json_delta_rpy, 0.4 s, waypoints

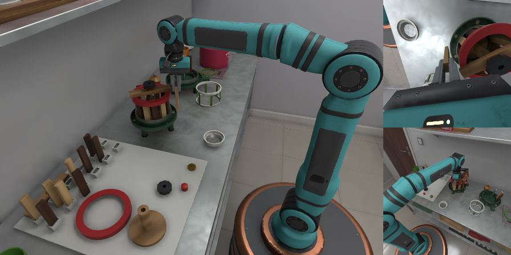R 457 -421 1029, 0 0 -100, 96 -27 0, 10. Base. Camera 600 414 1499, -18 -76 -62, -97 25 -2

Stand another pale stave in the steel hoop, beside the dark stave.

{"arm": {"position": {"x": -70.9, "y": -142.5, "z": 6.4}, "rotation": {"roll": -0.1, "pitch": 0.4, "yaw": 12.7}, "grip": 0.00}, "base": {"forward": 0.1, "left": -0.2, "turn_left": 0.0}}
